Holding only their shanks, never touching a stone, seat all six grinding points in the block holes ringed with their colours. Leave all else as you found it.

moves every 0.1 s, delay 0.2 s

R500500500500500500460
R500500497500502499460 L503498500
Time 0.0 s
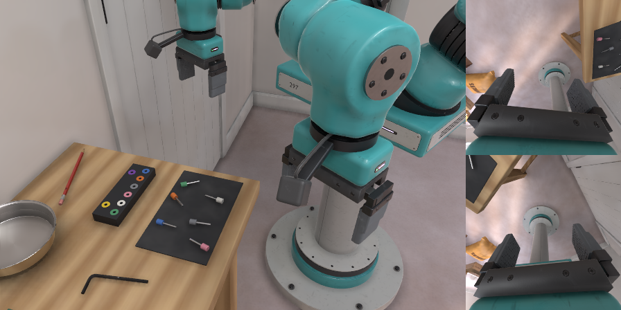C537 R484600445500600499434501575094 L530587337500600500434500575094

R500501492500506496460 L508494501
R500503480499515491460 L519485501
R499506467499525485468 L530476502
R499508458499531481500 L536471502
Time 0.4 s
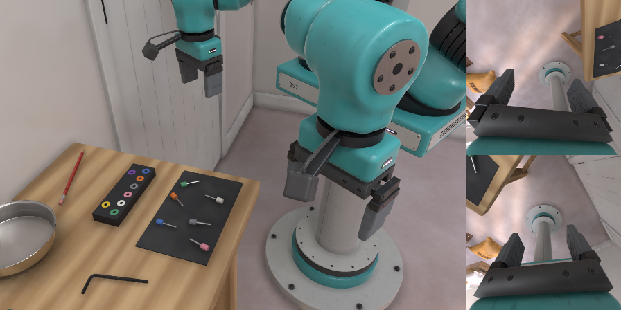C537 R484600441507600498443506582067 L534583337501600500434500575094

R499508454498533479500 L539469502
R498508453497534479500 L539469503
R497509454498534479500 L538470503
R496510454498534479500 L531475502
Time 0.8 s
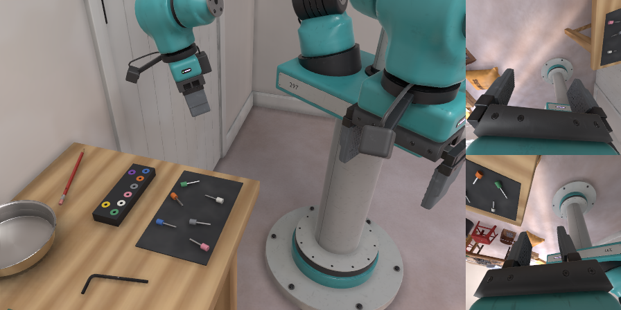C537 R483603421533593485490519598044 L550571338500600500434500575094

R495511454498534479500 L520484501
R494513455498535479500 L509493501
R493515456497535479500 L503497500
R493517459497532480500
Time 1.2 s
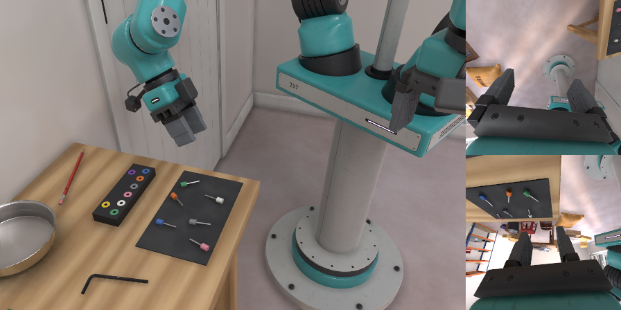C537 R481609399548577459551514585044 L560563339500600500434500575094

R493521462498530482500
R495519474498521488500
R497514487499511494500
R498507497499504498500
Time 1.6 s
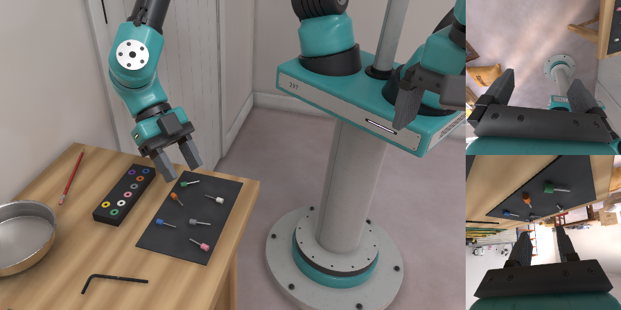C537 R478616385545565439580501560044 L559563339500600500433500575094

R499503500500502499500
hold
hold
hold
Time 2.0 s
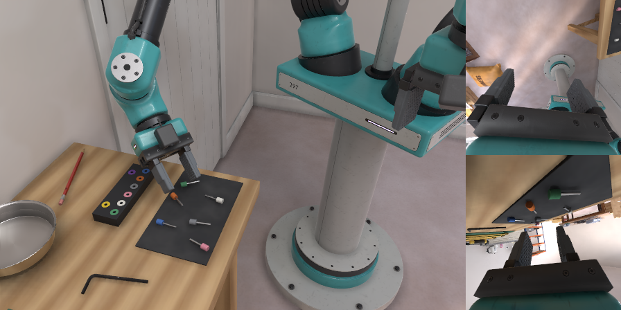C537 R478617384545564438581500558044 L559563339500600500434500575094

R499507499500499500480
R498513498500498500500
R497516497
R497514497499499501500 L501500500
R498512498
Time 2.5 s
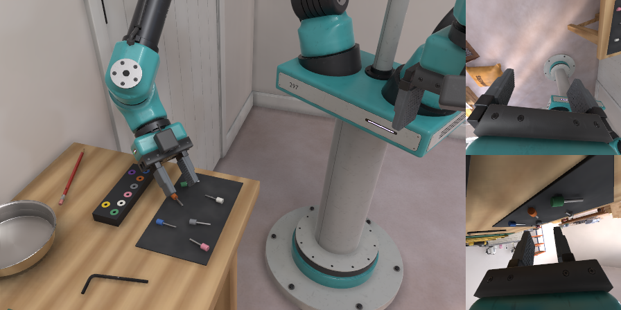C537 R477621384546564439580500559027 L559563339500600500434500575094

R499508500500499500500
R500507500
R500506500
hold
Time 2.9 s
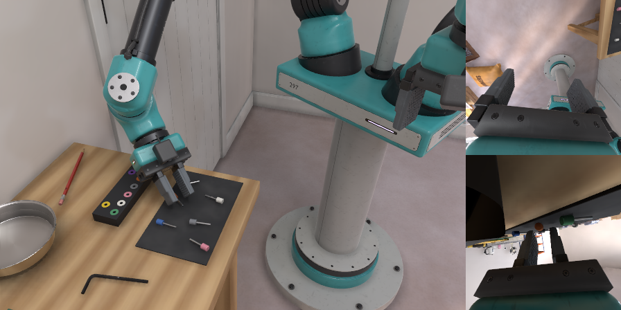C537 R477626383546564439580500561024 L560563339500600500434500575094

hold
hold
R500499500
R500497500
R500496500
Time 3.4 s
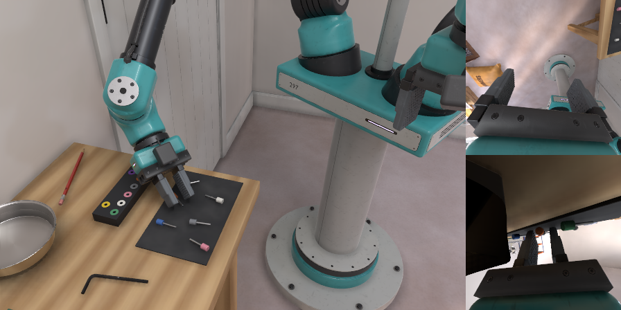C537 R477626383546564439580500561024 L560563339500600500434500575094

hold
R500500500
hold
hold
hold
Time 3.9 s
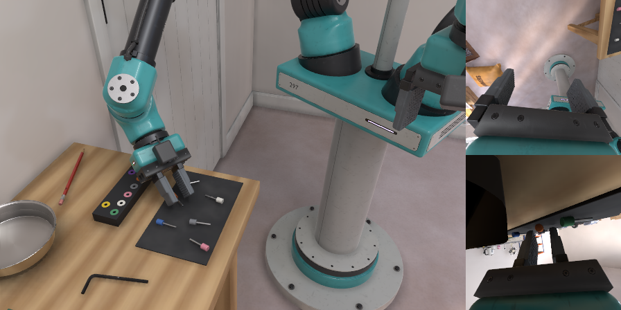C537 R477625383546564439580500561024 L560563339500600500434500575094

R500500500500500500476
hold
hold
hold
hold
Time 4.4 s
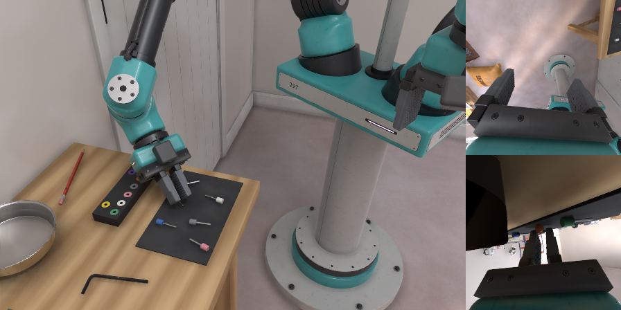C537 R477625383546564439580500561004 L560563339500600500434500575094

hold
R500498500
R499493501500499501500
R497487503504495506500
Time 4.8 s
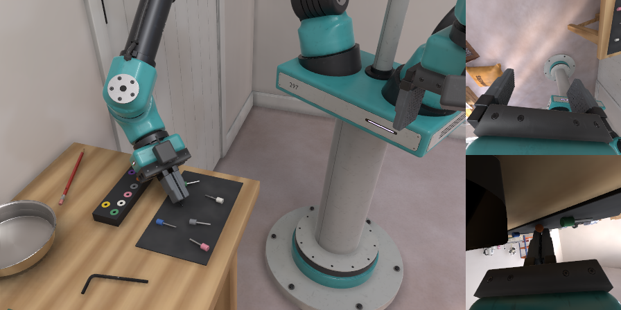C537 R477625383546564439580500561002 L560563339500600500434500575094

R493481505511488513500
R491480506517484519500
R488484507521484524500
R488489508522486526500
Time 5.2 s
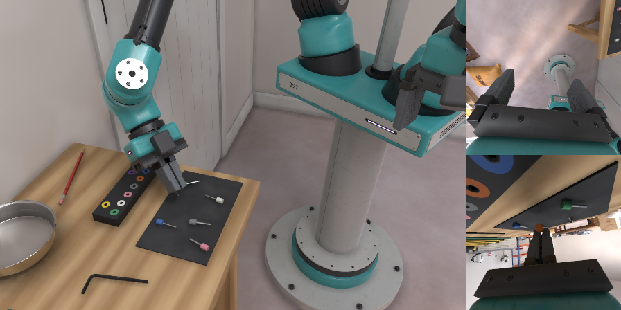C537 R474618386542579456569503572002 L560563339500600500434500575094

R487492508522488527500
R487494508522490529500
R487496508521491530500
R487497509519491531500
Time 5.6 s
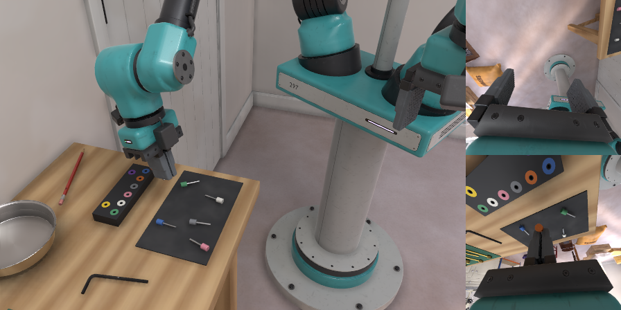C537 R469615390512599492554500584002 L560563339501600500434500575094

R486499510517490532500
R485500510515490533500
R484502510512489533500
R487503509508490527500
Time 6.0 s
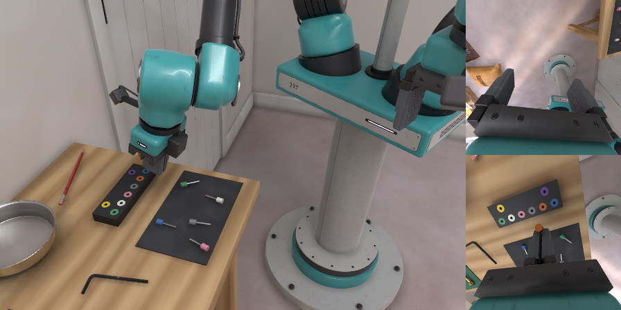C537 R462614395460590518540499591002 L560563339500600500434500575094

R492505506505492518500
R495504503504495509500
hold
R500500500500500501500
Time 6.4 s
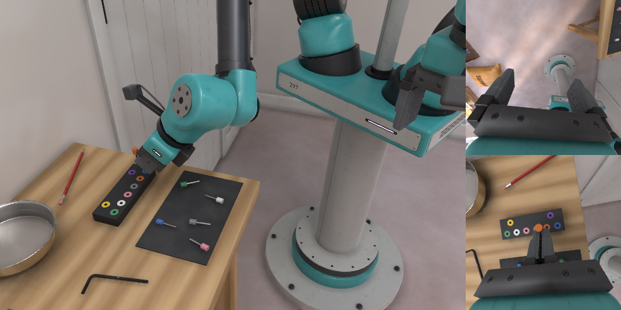C537 R458616397439577520531500595002 L560563339500600500434500575094

R500500500
R500500500
hold
hold
R500509502500500500507
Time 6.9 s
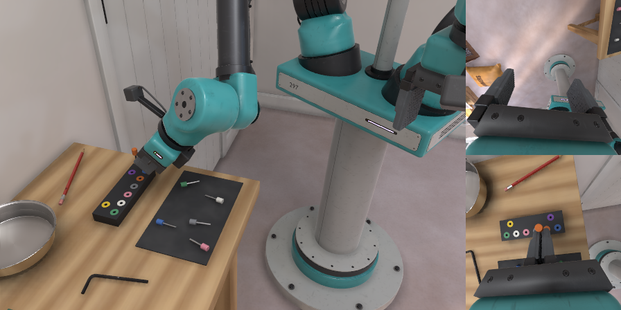C537 R458616397439576520531500595002 L560563339500600500434500575094

R500517503
R499520503
R499517503
R499512502
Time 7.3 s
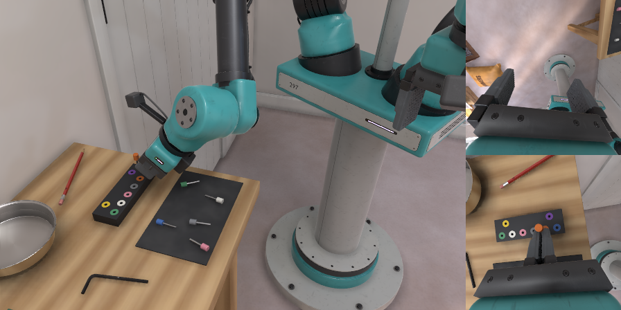C537 R458621398439576520531500595003 L560563339500600500434500575094

R500508501
R500506500500500499500
R500505500
hold
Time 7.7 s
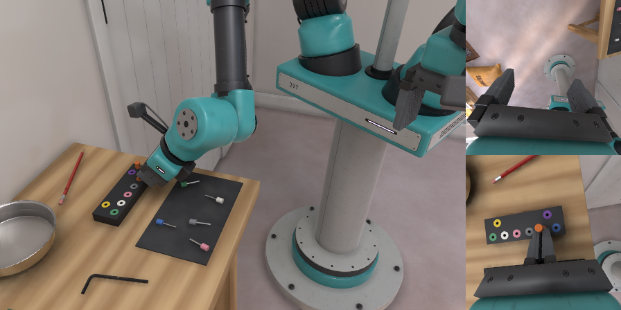C537 R458626399439577520531500595003 L560563339500600500434500575094

hold
hold
R501500500500500500509
R501499500
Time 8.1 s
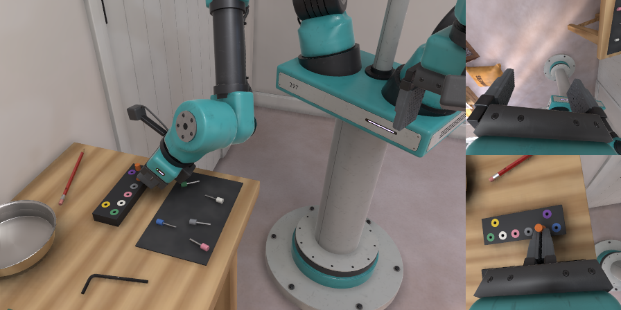C537 R458626398439577520531500595003 L560563339500600500434500575094

R500499500500501501509
R500500500500501501509
R500501500500500500500
R500501500500500500509
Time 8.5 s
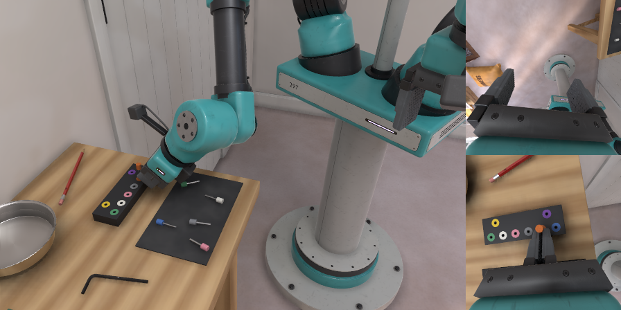C537 R458626398439576521532500595003 L560563339500600500434500575094

R500503500500500500500
R501505500
R501505499
R503506499
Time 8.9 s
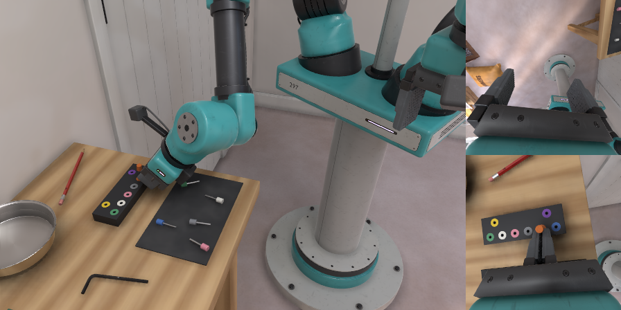C537 R458627398439576521532500595003 L560563339500600500434500575094

R504506499500500499509
R504505499500500499497
R502503500
R501502500
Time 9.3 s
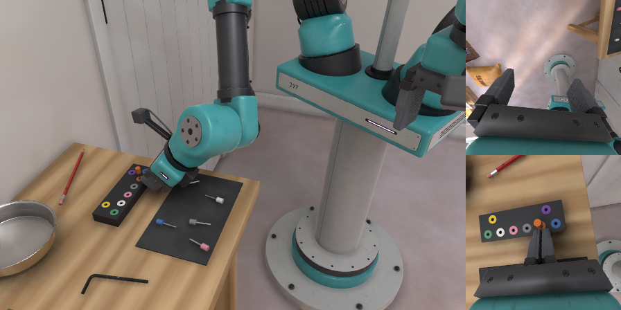C537 R459628398439576521532500595002 L560563339500600500433500575094

hold
hold
hold
R500500500
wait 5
R504497498499500498524
R508493494498500495500
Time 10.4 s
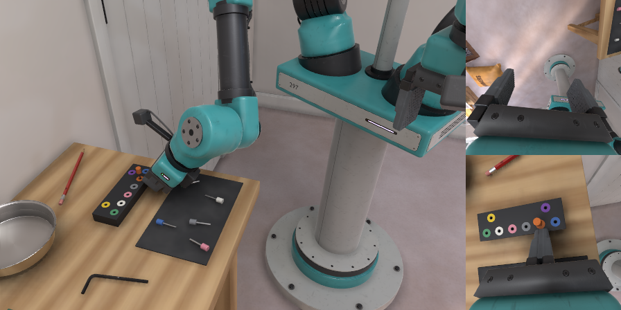C537 R460628398439576521532500595000 L560563339500600500433500575094

R513489487495501484500
R517488481491502473500
R517487477489502469500
R513490478489501470500
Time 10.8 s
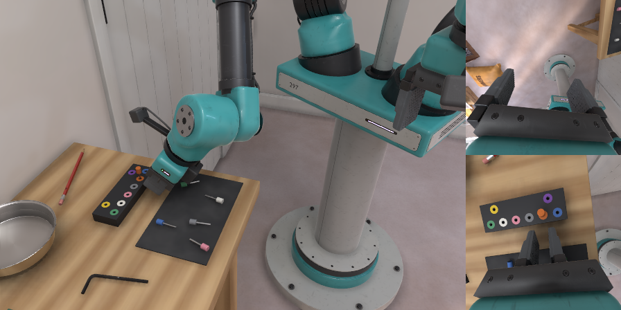C537 R465624393458590515533500594024 L560563339500600500434500575094

R510492480489501470500
R509494481489501470500
R509495481489502469500
R508496481489502467500
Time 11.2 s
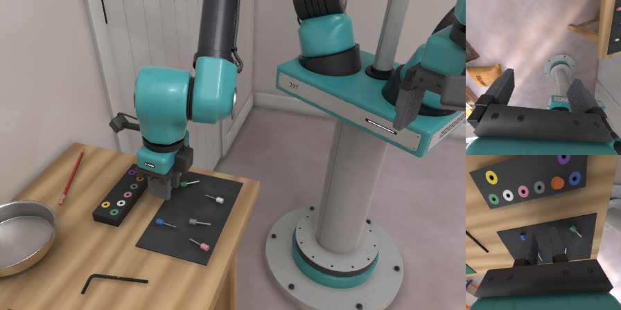C537 R470620383502600498535502594024 L560563339500600500434500575094

R507498480488501465500
R506500479487501463500
R505502480488501463500
R503505486491501472500
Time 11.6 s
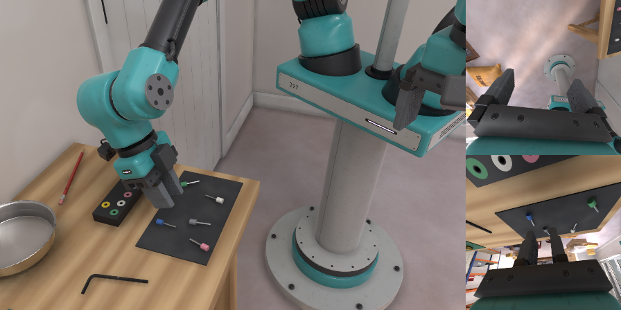C537 R474619373555580477537501593024 L560563339500600500434500575094

R502507492494501483500
R501505497497500492500
R500503500
hold
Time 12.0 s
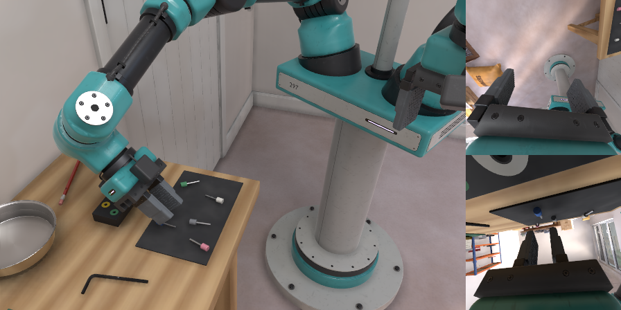C537 R475620369570565471538501593024 L560563339500600500434500575094

hold
hold
R500506500
R500511501501500499500
R501512501
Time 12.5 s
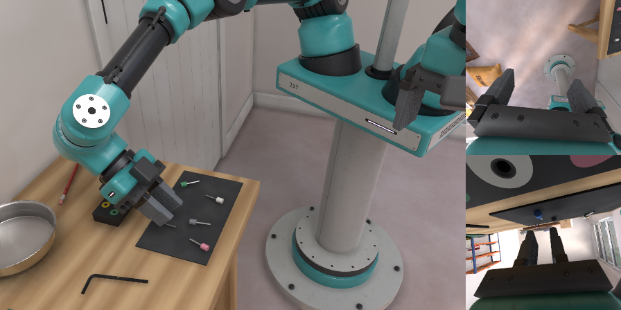C537 R474620370571565471538501593024 L560563339500600500434500575094

R501510500500499500500
R501509500
R500506500
R500503500
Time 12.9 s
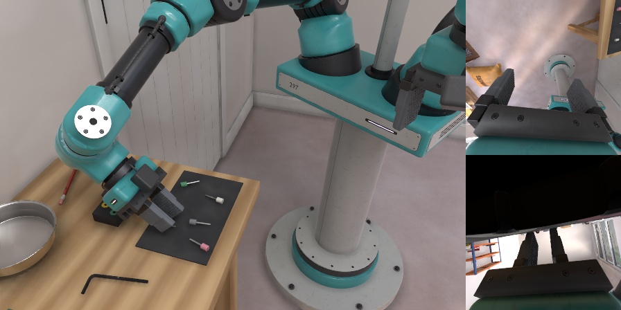C537 R475626370571564472537500593024 L560563339500600500434500575094

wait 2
R500499500
R500497500
R500496500
hold
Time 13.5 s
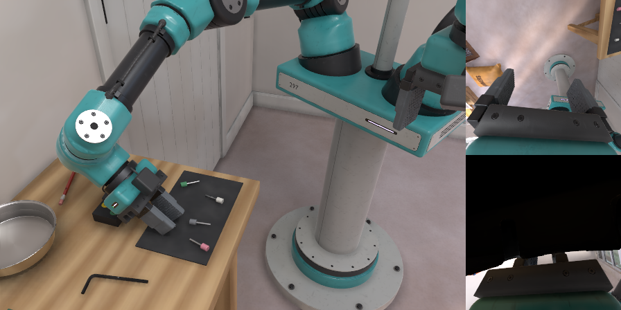C537 R475626370571564472537500593024 L560563339500600500434500575094

hold
hold
R500500500500500500476
hold
hold
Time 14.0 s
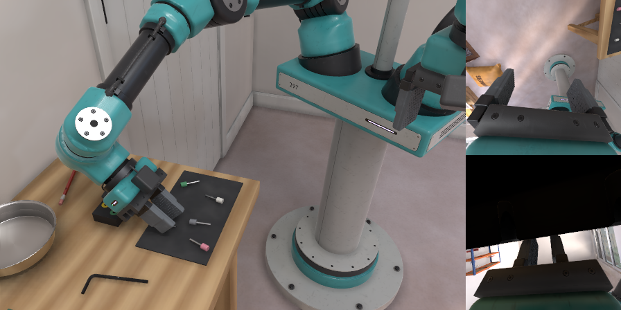C537 R475625370571564472537500593024 L560563339500600500434500575094

hold
hold
hold
R499498500
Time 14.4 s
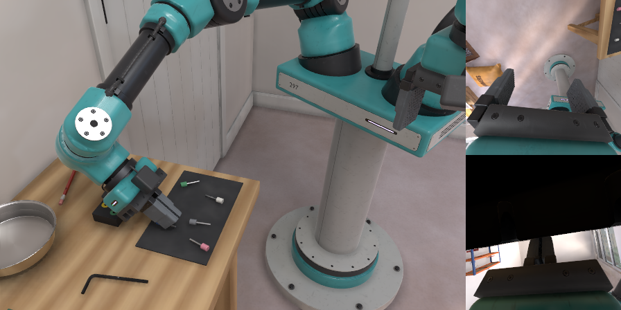C537 R475625370571564472537500593002 L560563339500600500434500575094

R499493501501500502500
R497486508504500510500
R494480517508499523500
R491479525511498533500
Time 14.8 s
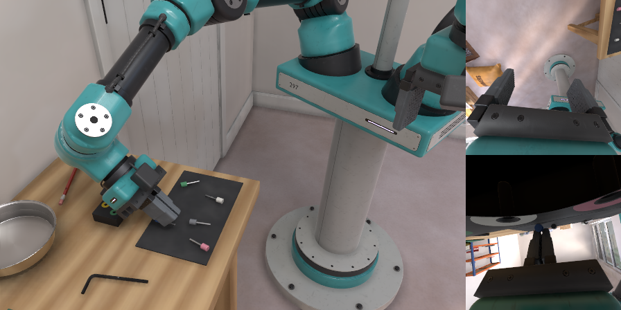C537 R474621372564573475537500593002 L560563339500600500434500575094

R490484527513498537500
R489489528513498537500
R489493527512498535500
R489495525512499533500
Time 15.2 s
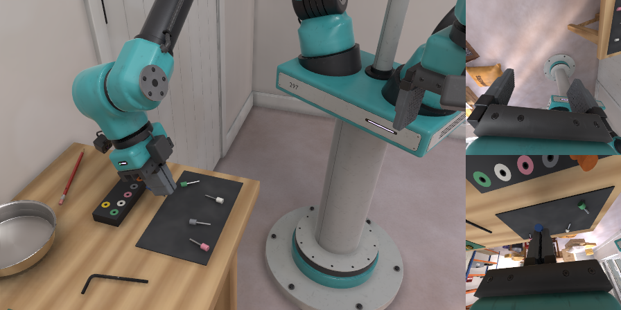C537 R469615384519598492535501594002 L560563339500600500434500575094

R489497524511499533500
R489499524511498532500
R488501525511498531500
R487502526511499532500
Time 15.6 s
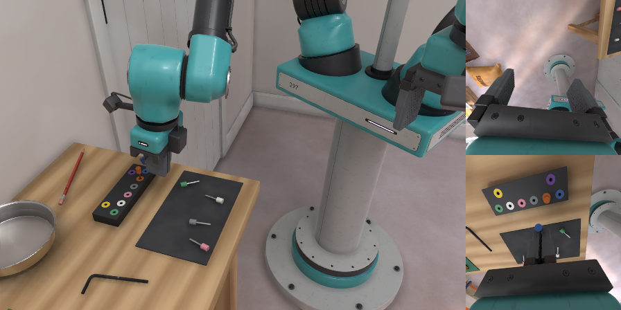C537 R465614394478597508534500594002 L560563339500600500434500575094

R488503523509499529500
R492504515506499520500
R496504507504499511500
R498503503
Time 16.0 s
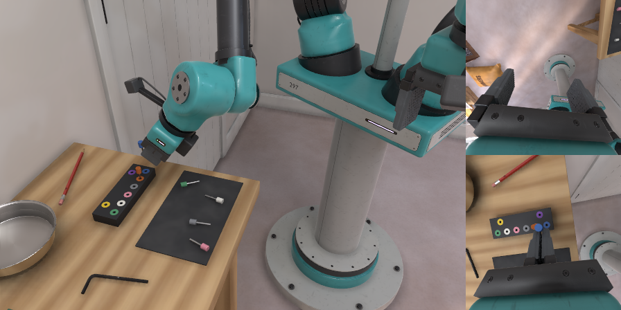C537 R460615404441578520532500595002 L560563339500600500434500575094

hold
hold
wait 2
R500508500500500500507
R500517500
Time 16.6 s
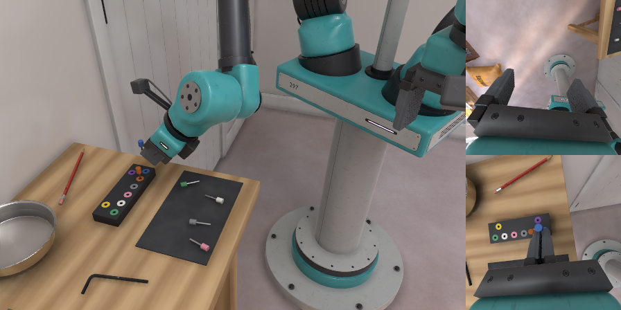C537 R460616404439577521532500595002 L560563339500600500434500575094

R500519501
R500516501
R500512500
R500508500
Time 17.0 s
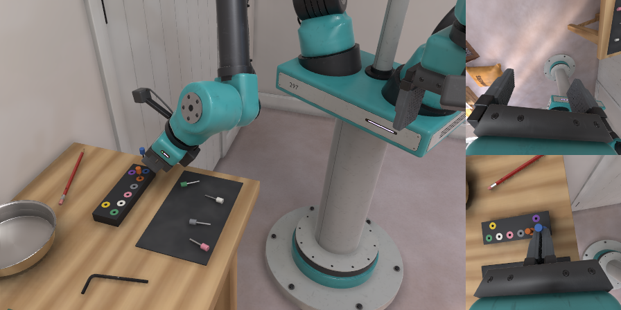C537 R460623404439577521532500595003 L560563339500600500434500575094

R500506500
R500505500
hold
hold
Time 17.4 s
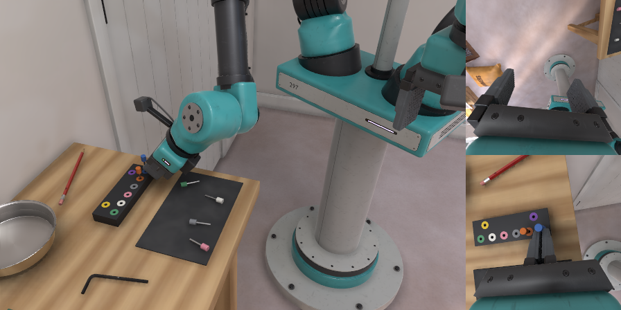C537 R460626404439577521532500595003 L560563339500600500434500575094

hold
R501500500500500500509
hold
R500500500500500500509
R500501500500500500509
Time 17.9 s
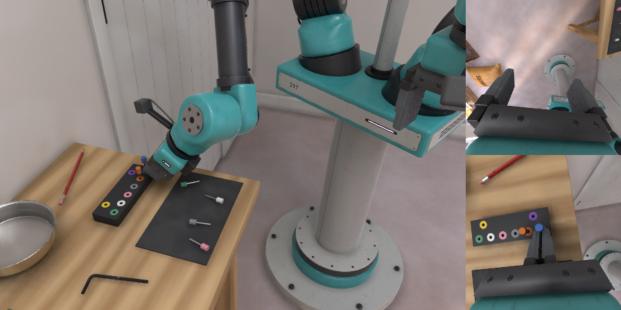C537 R460626404439577521532500595003 L560563339500600500434500575094

hold
R500501500500500500509
R500503500
R500505500
